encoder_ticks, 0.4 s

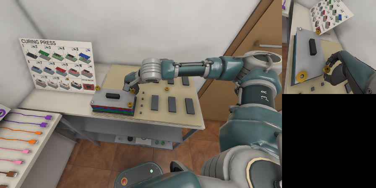R joints 86 56 -95 126 54 -60 53, 484 -90 109, 0 -1 -100, 90 43 0, 29, tips 14 24 124, 24 68 125, 5 68 126, -10 42 57, -22 41 52. Torso joints 605. Base. Head -17 53. Camera 123 -26 567, 57 -17 -80, -29 -96 0
3023,2687,970,3477,2660,1364,2653,29,14,24,124,24,68,125,5,68,126,-10,42,57,-22,41,52,605,0,0,2048,1853,2655

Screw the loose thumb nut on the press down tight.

3026,2700,968,3464,2706,1415,2562,32,15,23,124,24,70,125,6,70,125,-10,41,65,-21,40,58,604,0,0,2048,1854,2655
